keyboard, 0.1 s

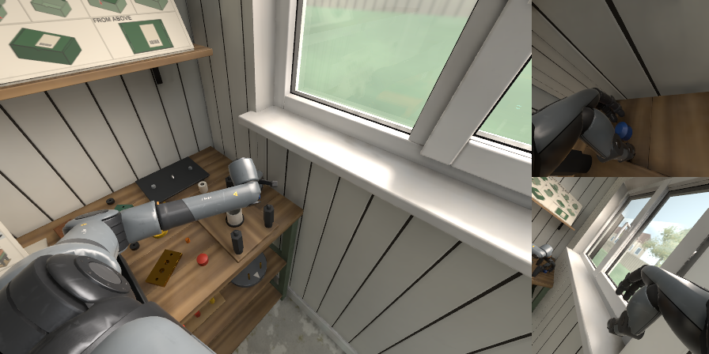R 538 171 -33, -10 82 56, -13 -57 81, 44, tips 16 16 123, 26 76 124, 6 77 125, -13 40 66. L -34 594 567, 1 100 0, -11 0 -99, 52, tips 17 -12 124, 27 -80 125, 6 -80 125, -13 -40 66. Base. Head 30 42. Camera 616, 0 67 74, 100 0 0

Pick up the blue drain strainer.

L> f1 x8 thumb 0 -1 0 index 0 2 0 middle 0 2 0
